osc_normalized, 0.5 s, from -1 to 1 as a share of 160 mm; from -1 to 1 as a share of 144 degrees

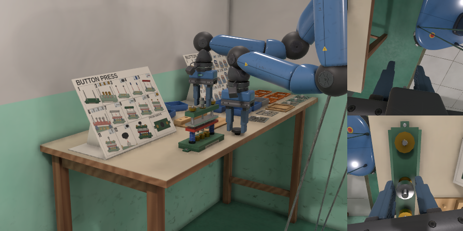R 534 -1 162, 0 0 -100, 99 15 0, 36. L 325 145 132, 0 0 -100, -100 -7 0, 37. Base. Camera -223 1343 502, 53 -81 -25, -83 -55 0

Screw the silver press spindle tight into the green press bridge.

[-0.002, -0.002, 0.002, 0.000, -0.001, 0.402, 0.24, 0.000, 0.000, 0.000, 0.000, 0.000, 0.000, 0.22, 0.000, 0.000, 0.000]
